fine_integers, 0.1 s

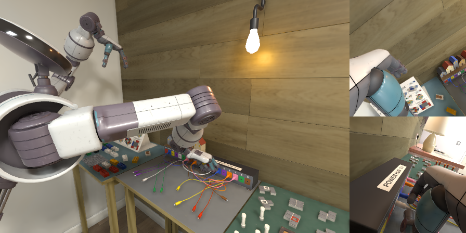R 786 -285 32, 31 -26 -91, 1 -96 28, 4, tips 24 41 133, 27 76 135, 9 55 91. L 543 251 647, 0 0 -100, -100 0 0, 119, tips 21 14 152, 30 -130 154, 6 -130 154. Base. Camera -18 -770 570, 71 67 -22, 69 -73 -2
78577,-28549,3153,28291,826,4441,434,2399,4063,13295,2696,7608,13540,867,5465,9057,54340,25125,64670,-22207,22219,-39,11900,2147,1367,15190,2992,-12961,15359,583,-13011,15448,0,0,0

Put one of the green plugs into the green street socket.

78076,-28548,3504,28295,828,4435,673,2367,3866,13296,2607,7832,13547,867,5441,9214,54334,25118,64674,-22206,22219,-40,11900,2147,1367,15190,2992,-12960,15360,583,-13011,15448,5,-2,0
